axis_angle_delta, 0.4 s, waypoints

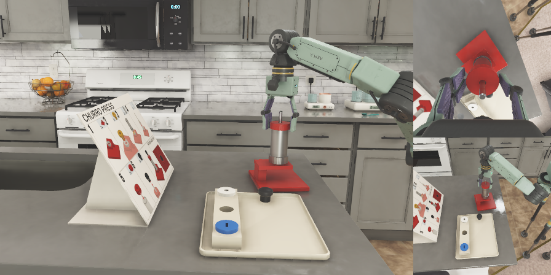R 674 97 185, 0 0 -100, -94 33 0, 69. Base. Camera 643 1209 400, 22 -95 -23, -97 -23 1

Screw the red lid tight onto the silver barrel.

position: 0.0 0.0 0.0; rotation: 0.00 0.05 1.00 0.4; gripper: 5.4
base: 0.0 0.0 0.0
